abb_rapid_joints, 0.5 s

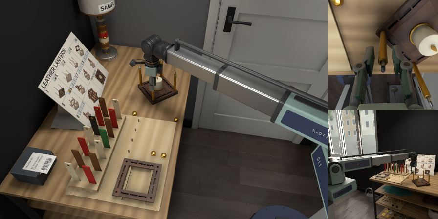R joints 28 89 203 203 0 -89 -29, 816 -406 119, 1 0 -100, 1 -100 0, 30. Torso joints 626. Base. Camera 604 458 917, 12 -66 -74, -98 -19 1
MoveAbsJ [28.0,89.4,202.7,202.7,0.2,-89.1,-28.6], vmax, fine, tool0;
g_MoveTo 30.1;
Set_torso [626.3];
Set_base [0.0,0.0,0.0];

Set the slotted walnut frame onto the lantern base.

MoveAbsJ [23.1,93.1,182.2,182.2,0.2,-92.8,-23.7], vmax, fine, tool0;
g_MoveTo 46.0;
